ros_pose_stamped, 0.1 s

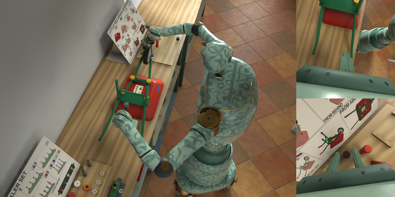R 639 -507 877, 46 -31 -83, -56 -83 0, 38. L 470 287 1044, 0 -42 -91, -100 0 -1, 0. Base. Camera 140 1039 2391, 17 -57 -80, -96 -29 0
right_pose: {position: {x: 0.6395, y: -0.5067, z: 0.8768}, orientation: {x: 0.914, y: -0.282, z: 0.278, w: 0.085}}
right_gripper: {position: 0.0380}
left_pose: {position: {x: 0.4700, y: 0.2875, z: 1.0440}, orientation: {x: 0.689, y: -0.692, z: 0.153, w: 0.150}}
left_gripper: {position: 0.0000}
base: {forward: 0.0000, left: 0.0000, turn_left: 0.000}

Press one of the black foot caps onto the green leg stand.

right_pose: {position: {x: 0.6389, y: -0.5067, z: 0.8642}, orientation: {x: 0.914, y: -0.283, z: 0.278, w: 0.084}}
left_pose: {position: {x: 0.4700, y: 0.2874, z: 1.0439}, orientation: {x: 0.688, y: -0.693, z: 0.153, w: 0.149}}
base: {forward: 0.0000, left: 0.0001, turn_left: 0.000}
